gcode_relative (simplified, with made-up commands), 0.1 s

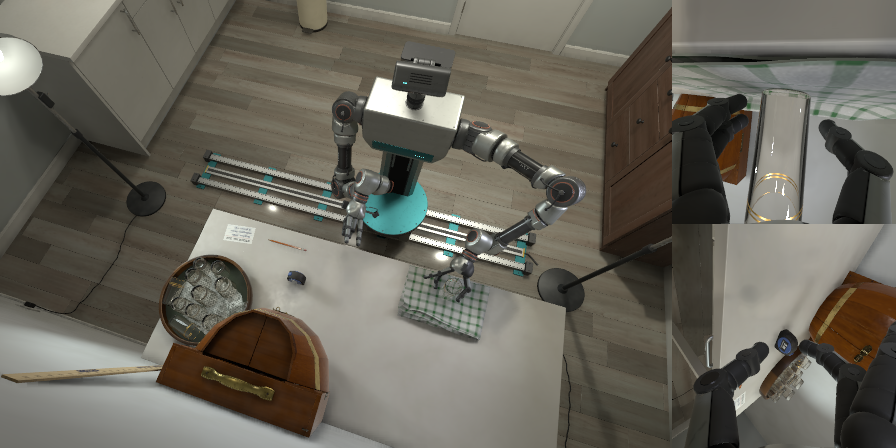R 539 -120 902, 79 -12 -60, 59 41 69, 32, tips 0 -26 145, 23 103 129, 0 24 146, -23 101 131. L 620 322 822, 87 -23 -43, 24 97 -4, 77, tips 0 48 145, 23 -47 147, 0 -47 147, -23 -102 130. Base. Camera 1065 51 2272, -37 -15 -92, -31 95 -3

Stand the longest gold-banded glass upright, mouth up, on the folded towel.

T1 G91 G1 X0.0 Y0.0 Z0.0 A0.0 B0.0 C0.0 S32.2
T2 G91 G1 X-10.2 Y3.3 Z5.6 A0.0 B0.0 C0.0 S77.9
